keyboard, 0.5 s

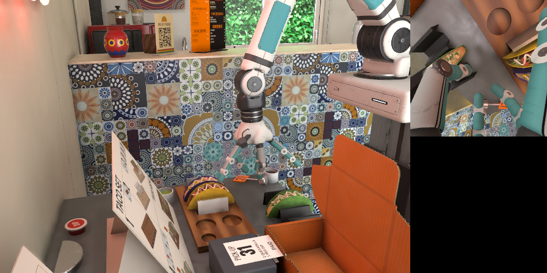R 133 405 891, 8 100 -2, -24 4 97, 46, tips 0 -31 146, 112 -36 130, 18 25 146, -18 25 147, -113 -36 129. Base. Camera 1360, -1 32 95, 100 2 0

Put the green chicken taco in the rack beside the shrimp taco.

> d85 f6 s28 i1 j4 x1 index 1 0 -1
